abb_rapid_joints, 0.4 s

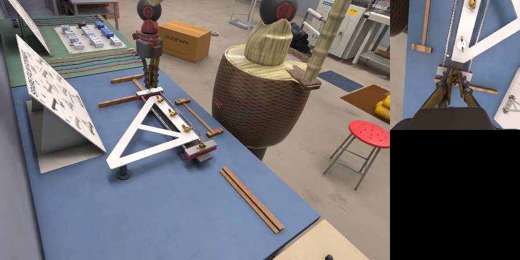R joints 18 9 46 102 1 24 -135, 455 -136 105, 0 1 -100, 90 44 0, 14. Torso joints 318. Base. Camera 682 744 605, -36 -69 -63, -92 38 11
MoveAbsJ [18.1,8.7,45.7,102.0,1.0,23.6,-135.4], vmax, fine, tool0;
g_MoveTo 14.4;
Set_torso [318.0];
Set_base [0.0,0.0,0.0];

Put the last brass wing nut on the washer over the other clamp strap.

MoveAbsJ [18.2,9.2,45.9,101.8,0.8,23.0,-135.2], vmax, fine, tool0;
g_MoveTo 8.4;
Set_base [0.0,0.2,0.0];
